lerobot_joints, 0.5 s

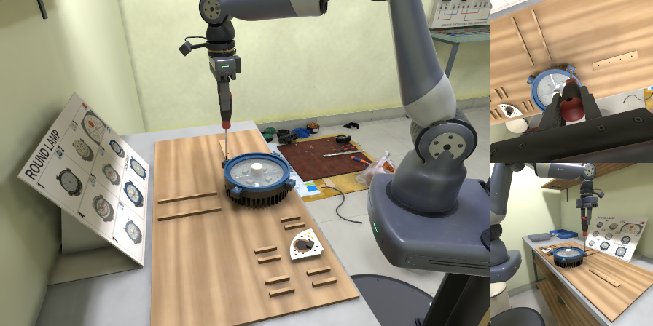R joints 8 34 61 0 84 149, 568 -70 247, 0 0 -100, 39 -92 0, 31. Torso joints 501. Camera 384 696 545, 15 -84 -52, -99 -16 -2
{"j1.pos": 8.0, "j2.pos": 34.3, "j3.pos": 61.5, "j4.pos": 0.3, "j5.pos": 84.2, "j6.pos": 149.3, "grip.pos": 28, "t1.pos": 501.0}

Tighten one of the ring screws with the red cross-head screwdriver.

{"j1.pos": 7.9, "j2.pos": 34.1, "j3.pos": 60.8, "j4.pos": 0.2, "j5.pos": 85.1, "j6.pos": 138.3, "grip.pos": 20, "t1.pos": 500.9}
